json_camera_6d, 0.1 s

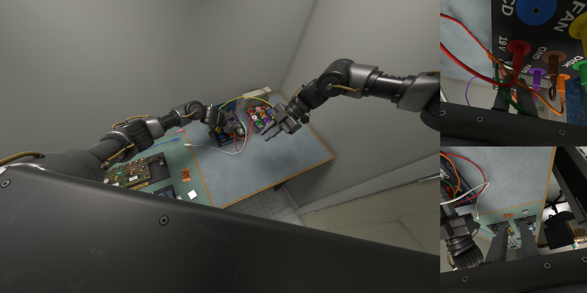R 176 -43 630, -59 60 54, 39 80 -46, 21. L 88 -108 841, 63 10 77, -42 -79 45, 12. Base. Head 12 60. Camera 759, 0 -50 -87
{"right": {"position": [0.176, -0.043, 0.630], "rotation": [0.705, 0.060, 0.707, 0.389, 0.801, -0.456], "gripper": 0.021}, "left": {"position": [0.088, -0.108, 0.841], "rotation": [-0.651, 0.608, 0.454, -0.422, -0.787, 0.449], "gripper": 0.012}, "base": [0.000, 0.000, 0.000], "head": [0.202, 1.050]}

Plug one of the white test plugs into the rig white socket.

{"right": {"position": [0.176, -0.043, 0.630], "rotation": [0.705, 0.060, 0.707, 0.389, 0.801, -0.456], "gripper": 0.021}, "left": {"position": [0.095, -0.105, 0.842], "rotation": [-0.651, 0.608, 0.454, -0.422, -0.787, 0.449], "gripper": 0.000}, "base": [0.000, 0.000, 0.000], "head": [0.201, 1.050]}
